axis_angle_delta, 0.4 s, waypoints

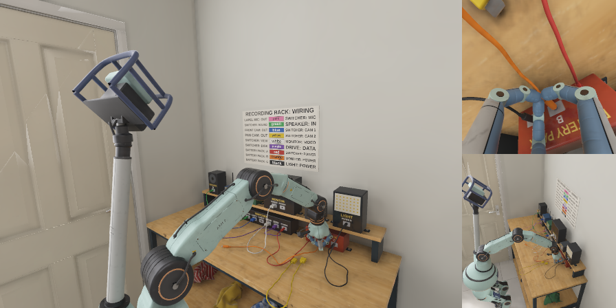R 667 -144 21, 31 1 -95, 86 43 28, 2, tips 0 -5 133, 11 6 133, -8 4 132. Base. Camera -325 -543 628, 72 68 -15, 68 -73 -5

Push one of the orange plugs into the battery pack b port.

position: 0.5 0.1 0.3; rotation: 0.01 -1.00 0.01 9.3; gripper: 0.0; thumb: 0.0 0.6 -0.4; index: -0.7 -0.4 -0.5; middle: 0.5 -0.2 -0.4
base: 0.0 0.0 0.0
